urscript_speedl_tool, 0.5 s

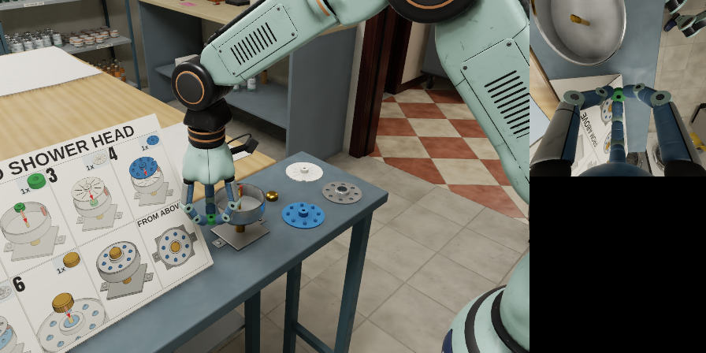R -91 479 638, -1 100 0, 14 0 -99, 16, tips 0 -15 146, 14 8 146, -14 7 146. Base. Camera 590, 1 53 85, 100 -1 0

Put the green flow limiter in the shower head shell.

speedl(in_tool([0.102, -0.143, -0.047, 0.00, 0.00, -0.55]), a=5)
rq_move(254)
set_thumb([0.000, 0.000, 0.000])
set_index([0.000, 0.000, 0.000])
set_middle([0.000, 0.000, 0.000])
set_base([0.000, 0.000, 0.000])
